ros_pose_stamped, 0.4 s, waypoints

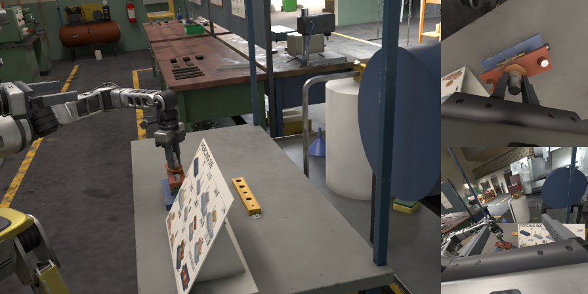R 362 87 476, 38 92 -7, 92 -38 -4, 110. L 302 494 123, 0 0 -100, -11 99 0, 28. Base. Camera 1218 -551 703, -53 76 -37, 84 54 -9
right_pose: {position: {x: 0.3618, y: 0.0866, z: 0.4762}, orientation: {x: -0.616, y: -0.395, z: -0.558, w: 0.393}}
right_gripper: {position: 0.1100}
left_pose: {position: {x: 0.3024, y: 0.4943, z: 0.1231}, orientation: {x: -0.056, y: 0.998, z: 0.001, w: 0.000}}
left_gripper: {position: 0.0278}
base: {forward: 0.0000, left: 0.0000, turn_left: 0.000}

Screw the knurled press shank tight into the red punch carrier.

right_pose: {position: {x: 0.3619, y: 0.0866, z: 0.4760}, orientation: {x: -0.616, y: -0.395, z: -0.557, w: 0.393}}
left_pose: {position: {x: 0.3024, y: 0.4945, z: 0.1231}, orientation: {x: -0.047, y: 0.999, z: 0.001, w: 0.000}}
left_gripper: {position: 0.0000}
